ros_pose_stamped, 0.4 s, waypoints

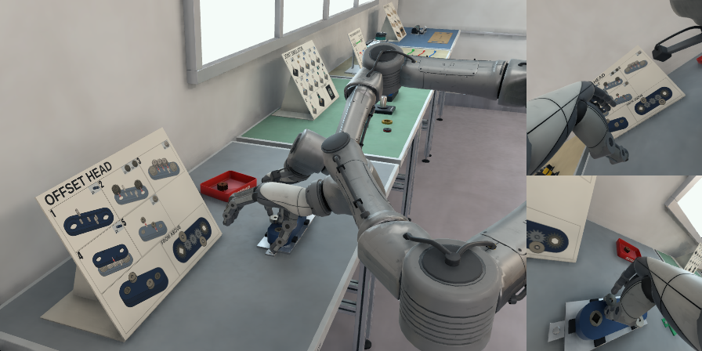R 683 -33 58, 2 -2 -100, 76 -65 3, 15, tips 15 29 134, 17 72 135, 7 47 69, -11 45 62. L 645 230 158, 49 -1 -87, -87 1 -49, 84, tips 10 -1 134, 25 -101 135, 7 -101 136, -11 -102 131. Base. Camera 349 1083 654, 29 -88 -39, -95 -31 1
right_pose: {position: {x: 0.6831, y: -0.0333, z: 0.0576}, orientation: {x: 0.909, y: 0.417, z: 0.003, w: 0.014}}
right_gripper: {position: 0.0146}
right_thumb: {thumb_x: 0.0150, thumb_y: 0.0289, thumb_z: 0.1339}
right_index: {index_x: 0.0168, index_y: 0.0723, index_z: 0.1351}
right_middle: {middle_x: 0.0070, middle_y: 0.0471, middle_z: 0.0691}
right_ring: {ring_x: -0.0106, ring_y: 0.0448, ring_z: 0.0615}
left_pose: {position: {x: 0.6445, y: 0.2299, z: 0.1580}, orientation: {x: -0.678, y: 0.690, z: -0.181, w: 0.177}}
left_gripper: {position: 0.0841}
left_thumb: {thumb_x: 0.0105, thumb_y: -0.0008, thumb_z: 0.1335}
left_index: {index_x: 0.0248, index_y: -0.1013, index_z: 0.1353}
left_middle: {middle_x: 0.0070, middle_y: -0.1010, middle_z: 0.1356}
left_ring: {ring_x: -0.0113, ring_y: -0.1015, ring_z: 0.1309}
base: {forward: 0.0000, left: 0.0000, turn_left: 0.000}

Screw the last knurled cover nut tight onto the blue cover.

right_pose: {position: {x: 0.6723, y: -0.0789, z: 0.1149}, orientation: {x: 0.890, y: 0.453, z: 0.028, w: 0.040}}
right_gripper: {position: 0.0387}
right_thumb: {thumb_x: 0.0119, thumb_y: 0.0112, thumb_z: 0.1339}
right_index: {index_x: 0.0156, index_y: 0.0903, index_z: 0.1350}
right_middle: {middle_x: 0.0070, middle_y: 0.0468, middle_z: 0.0793}
right_ring: {ring_x: -0.0106, ring_y: 0.0437, ring_z: 0.0705}
left_pose: {position: {x: 0.6444, y: 0.2300, z: 0.1582}, orientation: {x: -0.678, y: 0.690, z: -0.181, w: 0.177}}
left_gripper: {position: 0.0840}
left_thumb: {thumb_x: 0.0106, thumb_y: -0.0009, thumb_z: 0.1335}
base: {forward: 0.0000, left: -0.0001, turn_left: 0.000}
